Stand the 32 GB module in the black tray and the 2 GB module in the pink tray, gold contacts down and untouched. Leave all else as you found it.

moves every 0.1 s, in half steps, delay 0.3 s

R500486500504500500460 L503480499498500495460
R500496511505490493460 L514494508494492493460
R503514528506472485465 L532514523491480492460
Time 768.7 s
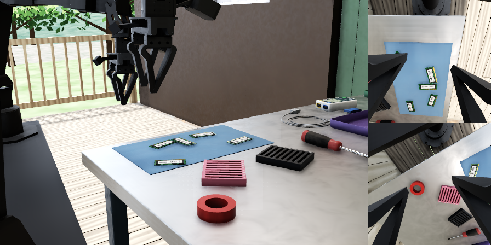C515 R483528411500600499458501591066 L462547474499600501458499591066

R505532554509448474500 L561538546484462486470
R507550579512422462500 L591558571478446481500
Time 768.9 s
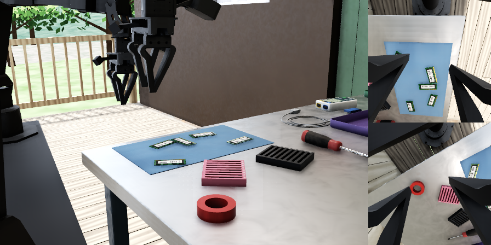C515 R483528411500600499458501591028 L462547474499600500458499591030

R508558597512406453500 L614574585471434476500
R509560604511396446500 L623582593468428473500
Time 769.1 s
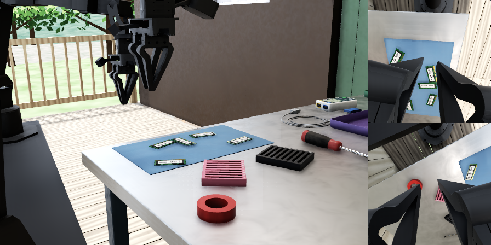C515 R484530414505600501448501585022 L465549476502600497451503587000

R508560606505392443500 L613572587473432473500
R508560606502392442500 L591558571477446477500
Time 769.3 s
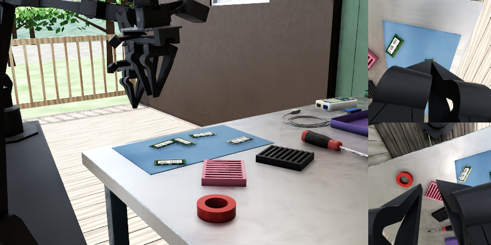C515 R485534421516599507430506571022 L473555482508599492438512578000

R510558607498392440500 L562536547486464483500
R511558605494392438500 L536518527491480490500
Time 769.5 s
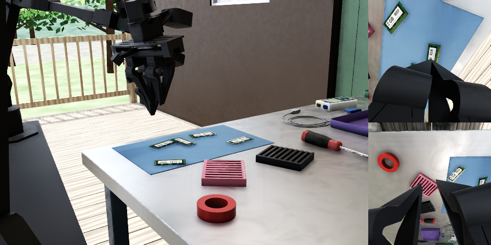C515 R485539429527595515414516548022 L482562489517598486426522563000

R511556603492392438500
R511556603491394437500
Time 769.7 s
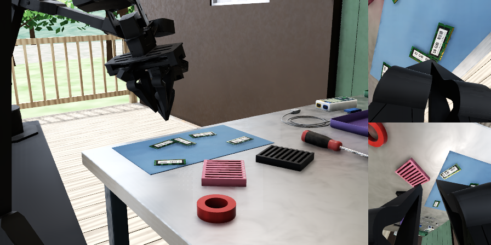C515 R486544437536590524407531522022 L488566493524596484420528553000

R513552606491396437500
R515546611490398434500
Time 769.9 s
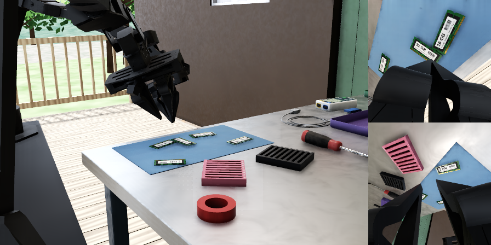C515 R487549445542585533411546494022 L490567495526595484419530550000

R515542611491402435500
R518536608492406438500
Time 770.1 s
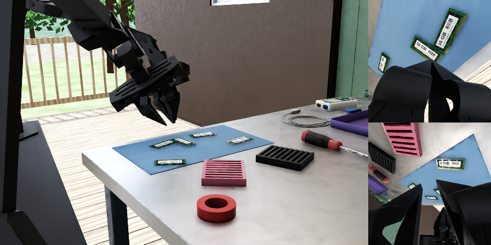C515 R489553453545578543426559469022 L490567495526595484419530550000

R517526597495420446500
R516518579498436455500
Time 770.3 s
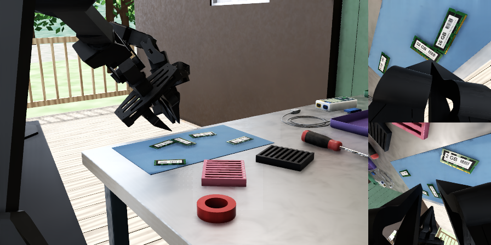C515 R489559460545573552448568448022 L490567495526595484419530550000

R511508555501456468500
R508494536
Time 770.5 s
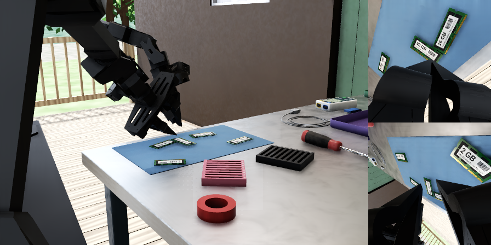C515 R490562466543569558468572439022 L490567495526595484419530550000

hold
R504478515
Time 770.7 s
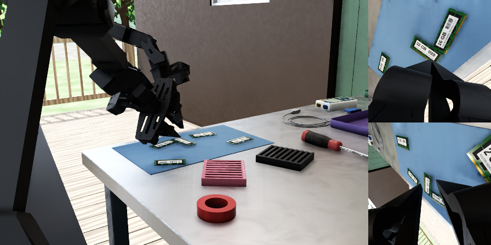C515 R491565471540565564487573433022 L490567495526595484419530550000

hold
R502484521504494495500 L501500503498498499500
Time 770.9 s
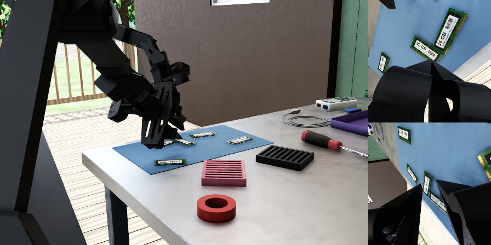C515 R491566473539564566495573432022 L490567495526595484419530550000

R498496539500486491500 L497508507498494504500
R497504547496480489500 L493524510500490509500
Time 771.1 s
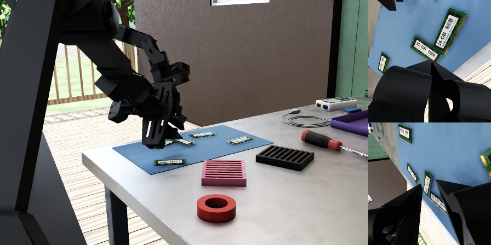C515 R491566474539564567496573432022 L490567495526595484419530550000

R495504546497482492500 L491538516501486512500
R497498536500488496500 L489542515501486513500
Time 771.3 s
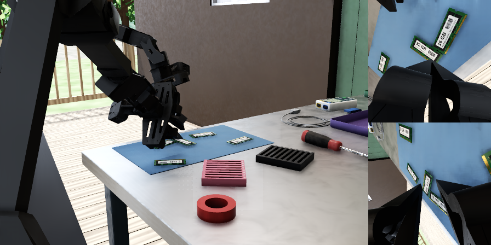C515 R491567475538564567499573431022 L489568495525595484418530549000

R500488526503494497500 L491536516501488512500
L494524513
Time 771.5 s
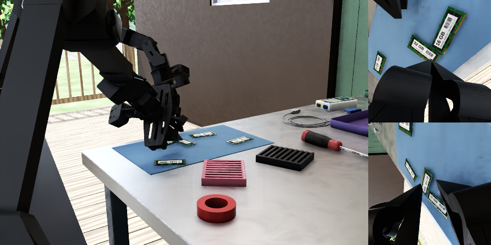C515 R491569478536565567506570429022 L489570496523596485416527547000

hold
hold
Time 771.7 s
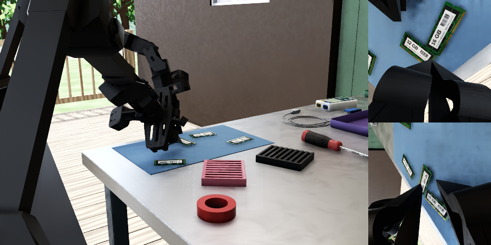C515 R490570479535565567507570429022 L488573496521597486414525544000

L498498504500498500500
hold
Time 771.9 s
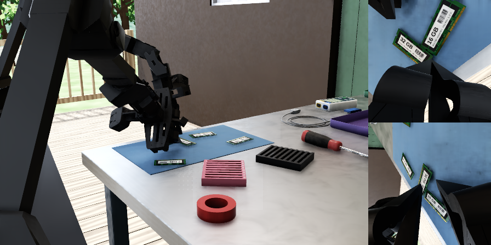C515 R490571480535565567508570429022 L488576497519597486412523543000

hold
L506492501
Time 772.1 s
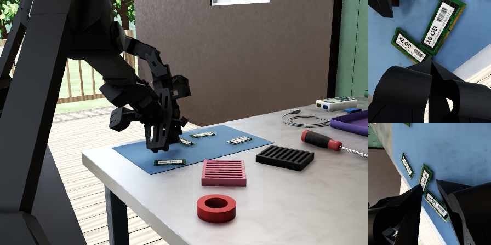C515 R490571480535565567508570429022 L488576497518597486412523543000

L513486499498500495500
L515490500
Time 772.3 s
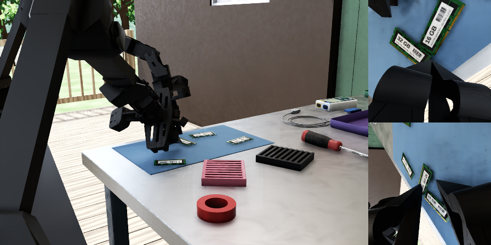C515 R490571480535565567508570429022 L487576497518597487412522542000

L511498500498500495500
L508506501
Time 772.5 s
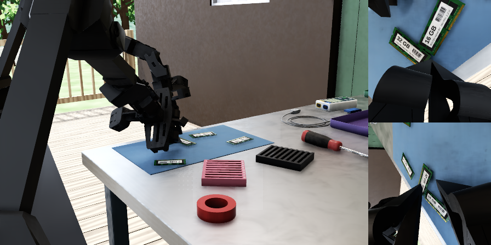C515 R490571480535565567508570429022 L487577497518598487412522542000

L506514501
L502514501
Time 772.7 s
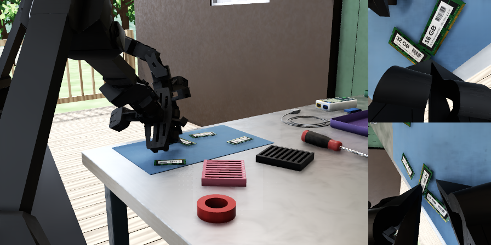C515 R490571480535565567508570429022 L488577497518597486412522542000

hold
hold
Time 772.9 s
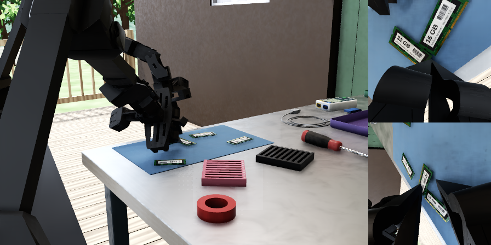C515 R490571480535565567508570429022 L488577497519597486412523542000

L502504501500500500500
hold
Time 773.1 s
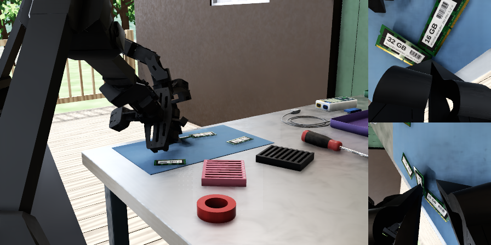C515 R490571480535565567508570429022 L488578497519597486412524542000

R506480516505500498500
R512482523504502495500
R518486534506502492500
R522488545507504490500
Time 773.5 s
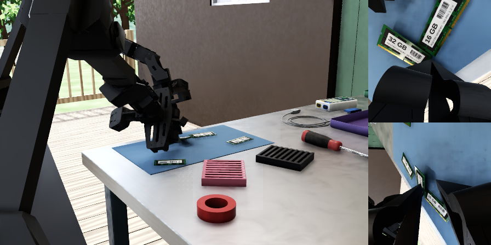C515 R490571480535565567508570429022 L488578497520597486412524542000

R521488546508502491500
R517488540508502492500
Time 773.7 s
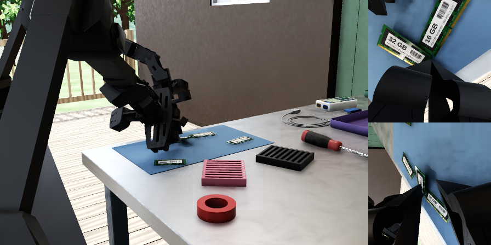C515 R491571481536565567508570429022 L488578497520597486412524542000

hold
R509480519
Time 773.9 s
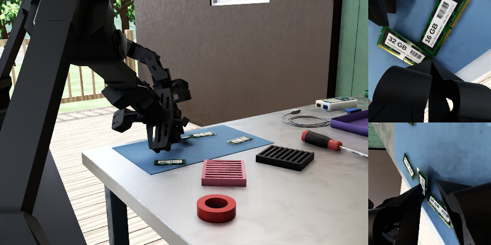C515 R492572483537564568510570429022 L488578497520597486412524542000

hold
hold
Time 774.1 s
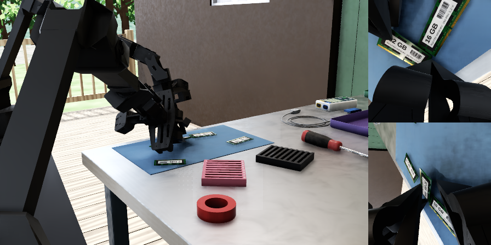C515 R493573487539562568511570430022 L488578497520597486412524542000

R505474509505500498490
hold
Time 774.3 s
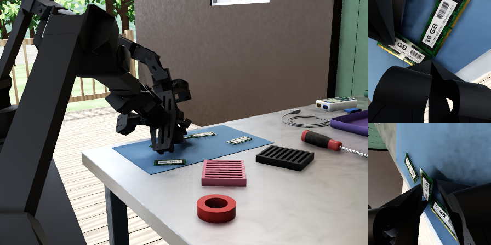C515 R493573487539562568511570430022 L488578497520597486412524542000

hold
hold
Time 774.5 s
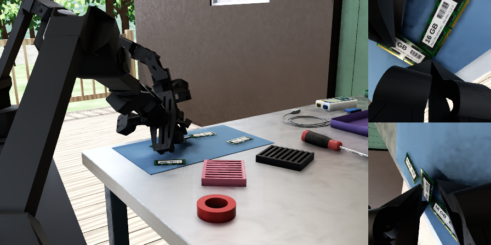C515 R493573488540562568511570430022 L488578497520597486412524542000

R506470507 L502498501
R505446509510502498500 L508462501498500495500
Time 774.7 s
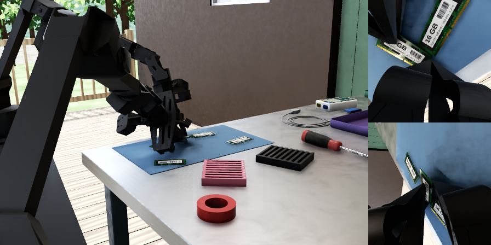C515 R493573488540562568511570430012 L488578497520597486412524542000

R504418511514500497488 L515420500497498488500
R504406511 L514394502
R504404511 L516372503
